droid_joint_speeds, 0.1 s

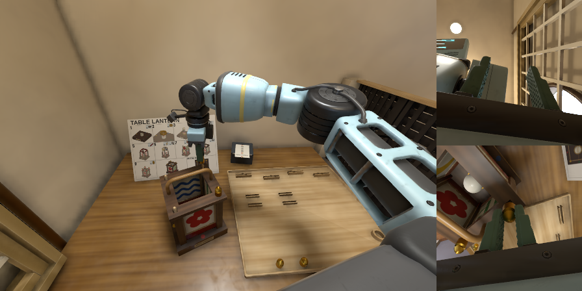R joints 111 18 -100 72 103 -88 -17, 536 -99 1111, 0 0 -100, 94 -34 0, 17. L joints -45 -2 2 117 2 88 6, 118 266 1051, 48 5 88, 4 100 -7, 52. Torso joints 513. Base. Camera 102 -26 1456, 78 -25 -57, -30 -95 0

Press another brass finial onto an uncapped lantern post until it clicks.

[-0.03, 0.04, -0.01, 0.05, -0.03, 0.03, 0.00, 1.00, 0.00, 0.00, 0.00, 0.00, 0.00, 0.00, 0.00, 0.53, 0.000, 0.000, 0.000, 0.00]
